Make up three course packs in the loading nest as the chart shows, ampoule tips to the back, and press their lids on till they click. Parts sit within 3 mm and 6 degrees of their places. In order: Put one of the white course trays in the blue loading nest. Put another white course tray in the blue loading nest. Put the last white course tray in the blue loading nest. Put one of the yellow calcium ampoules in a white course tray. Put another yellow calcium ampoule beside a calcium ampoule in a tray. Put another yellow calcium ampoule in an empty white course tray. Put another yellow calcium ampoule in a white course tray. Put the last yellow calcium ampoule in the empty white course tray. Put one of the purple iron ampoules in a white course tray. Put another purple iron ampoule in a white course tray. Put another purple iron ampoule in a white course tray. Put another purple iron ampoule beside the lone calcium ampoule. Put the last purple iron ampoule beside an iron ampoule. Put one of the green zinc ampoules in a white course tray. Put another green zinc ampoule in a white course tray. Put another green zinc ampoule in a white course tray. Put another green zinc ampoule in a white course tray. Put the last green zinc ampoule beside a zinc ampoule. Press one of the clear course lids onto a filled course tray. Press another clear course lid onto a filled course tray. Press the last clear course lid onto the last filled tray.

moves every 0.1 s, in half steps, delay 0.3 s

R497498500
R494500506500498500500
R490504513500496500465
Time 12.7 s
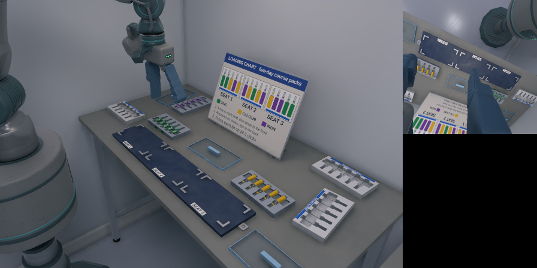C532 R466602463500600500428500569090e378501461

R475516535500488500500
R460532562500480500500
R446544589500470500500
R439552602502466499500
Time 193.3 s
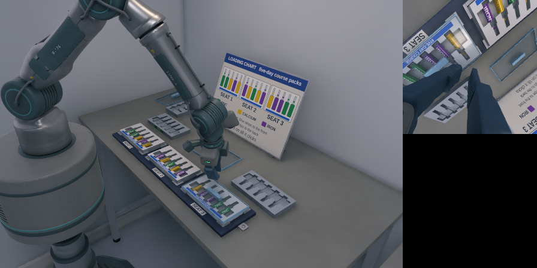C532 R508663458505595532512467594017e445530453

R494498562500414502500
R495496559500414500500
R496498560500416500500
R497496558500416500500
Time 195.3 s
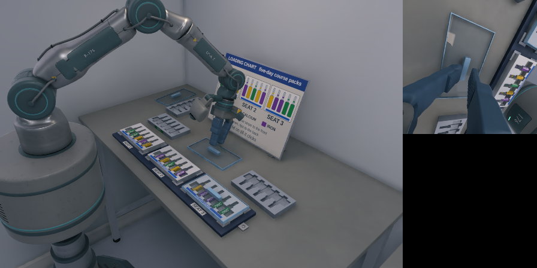C532 R509672506476595479429468437017e456548497

R486510495
R493510500
R497514501
R497522501
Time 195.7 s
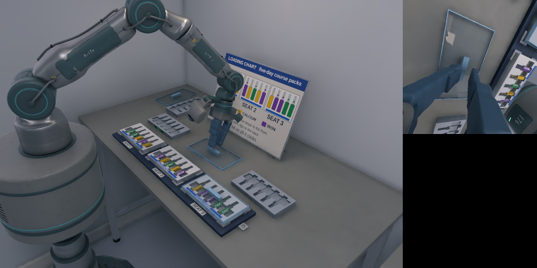C532 R507673506476595479429468438017e456547497

R498522499
R498520499
R499512502
R499506502500500500492
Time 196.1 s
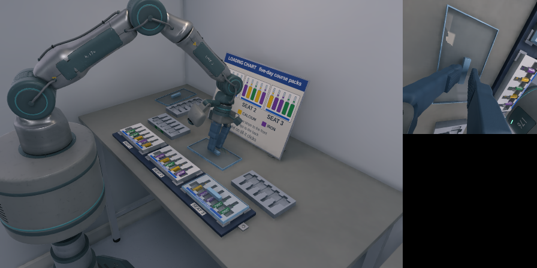C532 R507677506475595479429467438017e457549497

hold
hold
hold
R497500501500500500495
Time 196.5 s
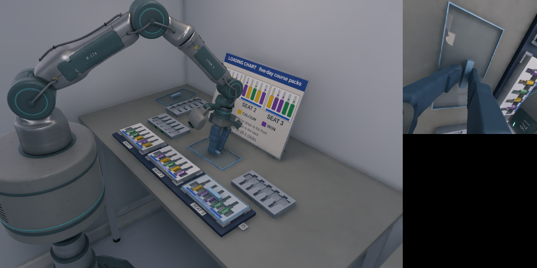C532 R507680506475595479429467438017e458552498

hold
R497498501
R496488499
R492476497
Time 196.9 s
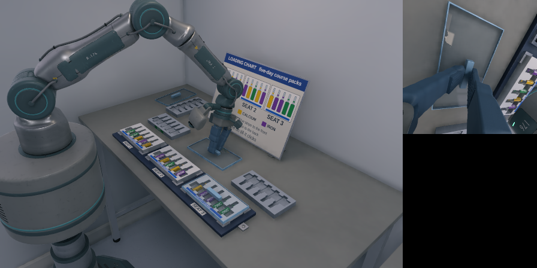C532 R507680506475594478429467438012e458552498

R477446487
R456424475500502500500
R422418454500504500500
R394434435499506502500
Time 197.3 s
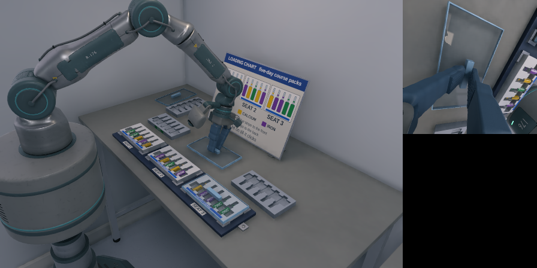C532 R506677506475594479429467438012e457550498

R377460425499506502500
R376486426499506502500
R393512437
R418528451498504503500
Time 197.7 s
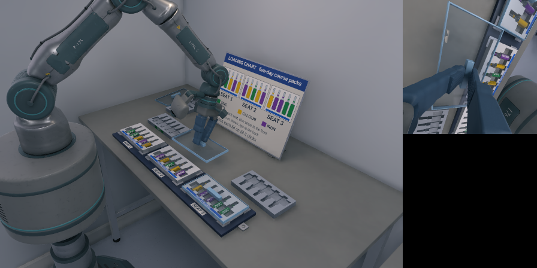C532 R490663495476595480427468440012e446533492

R452530471
R479522488
hold
hold
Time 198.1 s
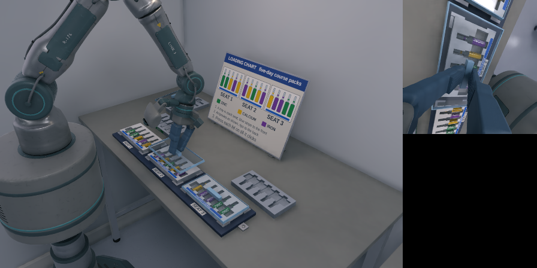C532 R470667483474594480425467442012e439524485

hold
R497498501
R497500501
R497506501
R497512501500498500500
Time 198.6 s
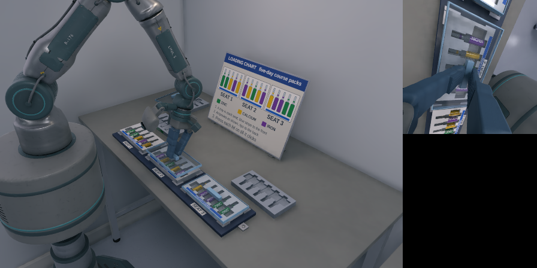C532 R469668483474594480425467442012e440524485

R498514499
R498512499
R498510499
R497508501
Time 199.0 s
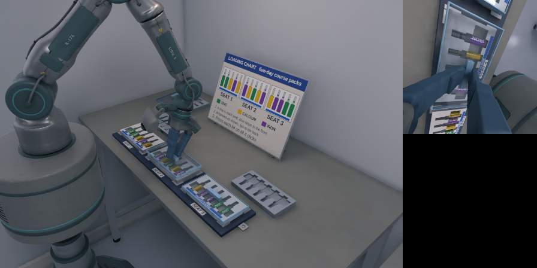C532 R469670483473594480426467442012e441525485

R497510501
R496512500
R497514498
R497518498
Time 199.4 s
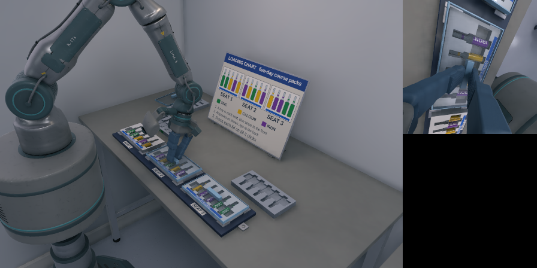C532 R469673483473594480426467442012e443528486

R497520498
hold
R496508500
R497500501501500498510
